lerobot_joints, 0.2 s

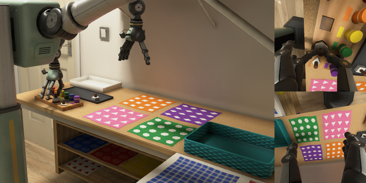R joints 162 64 -145 130 -84 28 54, 380 -363 1111, 0 1 -100, 1 100 1, 126, tips 0 -75 145, 23 74 147, 0 74 147, -23 74 147. L joints 92 31 -121 138 -68 -21 18, 299 146 851, 1 1 -100, 100 9 1, 11, tips 0 16 145, 23 -79 145, 0 -12 146, -23 -77 145. Torso joints 758. Base. Camera -724 -1275 1373, 75 60 -28, 64 -77 3
{"right_j1.pos": 161.8, "right_j2.pos": 63.9, "right_j3.pos": -145.4, "right_j4.pos": 129.7, "right_j5.pos": -83.8, "right_j6.pos": 28.0, "right_j7.pos": 53.6, "right_grip.pos": 100, "right_thumb_x.pos": 0.0, "right_thumb_y.pos": -75.3, "right_thumb_z.pos": 145.1, "right_index_x.pos": 23.0, "right_index_y.pos": 73.6, "right_index_z.pos": 146.7, "right_middle_x.pos": 0.0, "right_middle_y.pos": 73.6, "right_middle_z.pos": 146.7, "right_ring_x.pos": -23.0, "right_ring_y.pos": 73.6, "right_ring_z.pos": 146.7, "left_j1.pos": 92.1, "left_j2.pos": 30.9, "left_j3.pos": -120.6, "left_j4.pos": 137.6, "left_j5.pos": -68.3, "left_j6.pos": -20.6, "left_j7.pos": 17.8, "left_grip.pos": 9, "left_thumb_x.pos": 0.0, "left_thumb_y.pos": 16.4, "left_thumb_z.pos": 144.7, "left_index_x.pos": 23.0, "left_index_y.pos": -78.6, "left_index_z.pos": 145.1, "left_middle_x.pos": 0.0, "left_middle_y.pos": -12.2, "left_middle_z.pos": 146.5, "left_ring_x.pos": -23.0, "left_ring_y.pos": -77.5, "left_ring_z.pos": 145.0, "t1.pos": 758.0, "forward.pos": 0.0, "left.pos": 0.0, "turn_left.pos": 0.0}

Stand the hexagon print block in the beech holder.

{"right_j1.pos": 161.8, "right_j2.pos": 63.9, "right_j3.pos": -145.4, "right_j4.pos": 129.7, "right_j5.pos": -83.8, "right_j6.pos": 28.0, "right_j7.pos": 53.6, "right_grip.pos": 100, "right_thumb_x.pos": 0.0, "right_thumb_y.pos": -75.3, "right_thumb_z.pos": 145.1, "right_index_x.pos": 23.0, "right_index_y.pos": 73.6, "right_index_z.pos": 146.8, "right_middle_x.pos": 0.0, "right_middle_y.pos": 73.6, "right_middle_z.pos": 146.8, "right_ring_x.pos": -23.0, "right_ring_y.pos": 73.6, "right_ring_z.pos": 146.8, "left_j1.pos": 91.7, "left_j2.pos": 31.5, "left_j3.pos": -120.8, "left_j4.pos": 137.2, "left_j5.pos": -67.8, "left_j6.pos": -20.4, "left_j7.pos": 16.6, "left_grip.pos": 0, "left_thumb_x.pos": 0.0, "left_thumb_y.pos": 8.2, "left_thumb_z.pos": 141.9, "left_index_x.pos": 23.0, "left_index_y.pos": -78.7, "left_index_z.pos": 145.1, "left_middle_x.pos": 0.0, "left_middle_y.pos": 0.5, "left_middle_z.pos": 141.1, "left_ring_x.pos": -23.0, "left_ring_y.pos": -77.1, "left_ring_z.pos": 145.2, "t1.pos": 758.0, "forward.pos": 0.0, "left.pos": 0.0, "turn_left.pos": 0.0}
